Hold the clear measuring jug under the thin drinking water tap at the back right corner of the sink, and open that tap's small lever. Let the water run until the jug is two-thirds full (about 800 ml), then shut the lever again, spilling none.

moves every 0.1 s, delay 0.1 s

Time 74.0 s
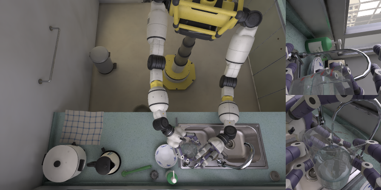C573 R586814237571546446442495419104t529434734i529563734m471561734r471436734e523776400 L591807218420502440489401512202t529617735i529383735m471383734r471617735e686832380

hold
hold
hold
hold
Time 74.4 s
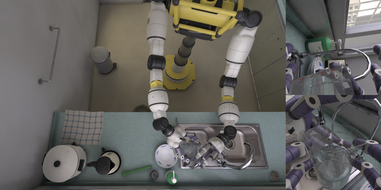C573 R586814237571546446442495419104t529434734i529563734m471561734r471436734e523776400 L591807218420502440489401512202t529617735i529383735m471383734r471617735e686832380

hold
hold
hold
hold
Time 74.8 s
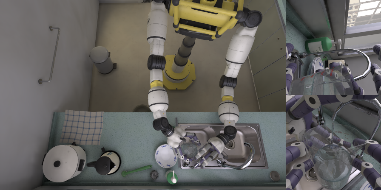C573 R586814237571546446442495419104t529434734i529563734m471561734r471436734e523776400 L591807218420502440489401512202t529617735i529383735m471383734r471617735e686832380

hold
hold
hold
hold
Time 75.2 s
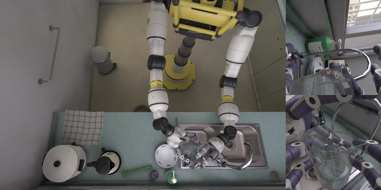C573 R586814237571546446442495419104t529434734i529563734m471561734r471436734e523776400 L591807218420502440489401512202t529617735i529383735m471383734r471617735e686832380

hold
hold
hold
hold
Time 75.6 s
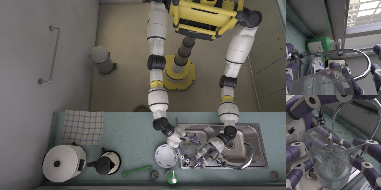C573 R586814237571546446442495419104t529434734i529563734m471561734r471436734e523776400 L591807218420502440489401512202t529617735i529383735m471383734r471617735e686832380

hold
hold
hold
hold
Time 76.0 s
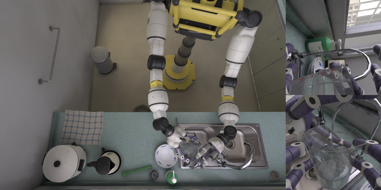C573 R586814237571546446442495419104t529434734i529563734m471561734r471436734e523776400 L591807218420502440489401512202t529617735i529383735m471383734r471617735e686832380

hold
hold
hold
hold
